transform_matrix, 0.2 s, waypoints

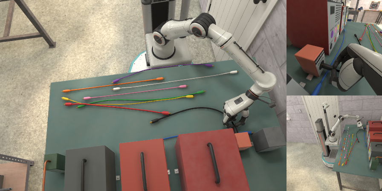R 710 277 832, 52 -1 -85, -1 -100 0, 0, tips 24 52 155, 26 77 158, 10 62 95, -14 58 85, -30 58 76. Base. Camera 963 -173 2021, -40 -1 -92, 13 99 -7
matrix: 0.852 -0.014 0.523 0.710 -0.010 -1.000 -0.011 0.277 0.523 0.004 -0.852 0.832; gripper: 0.000; thumb: 0.024 0.052 0.155; index: 0.026 0.077 0.158; middle: 0.010 0.062 0.095; ring: -0.014 0.058 0.085; little: -0.030 0.058 0.076
base: 0.000 0.000 0.000

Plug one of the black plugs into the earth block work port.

matrix: 0.852 -0.014 0.524 0.711 -0.010 -1.000 -0.011 0.278 0.524 0.004 -0.852 0.834; thumb: 0.026 0.070 0.146; index: 0.030 0.059 0.147; middle: 0.010 0.062 0.091; ring: -0.015 0.059 0.081; little: -0.030 0.059 0.073
